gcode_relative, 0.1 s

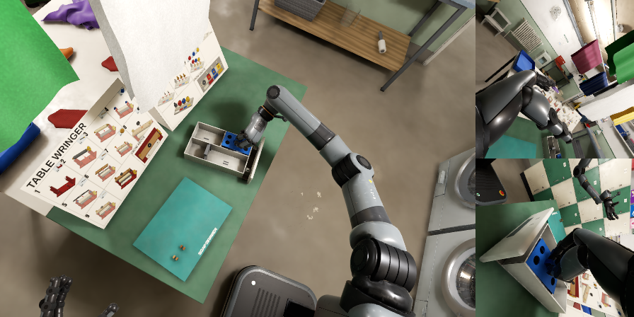R 467 -555 80, 52 17 -83, -10 98 14, 7, tips 17 32 123, 24 56 125, 6 56 124, -14 42 57. L 602 36 415, -2 -100 4, -99 2 11, 96, tips 17 13 122, 29 -106 124, 6 -107 125, -18 -107 121. Camera 415 -87 1000, 4 -40 -92, -93 -35 12

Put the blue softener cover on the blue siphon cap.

T1 G91 G1 X-1.1 Y-1.3 Z-1.6 A0.0 B0.0 C0.0 S0.0
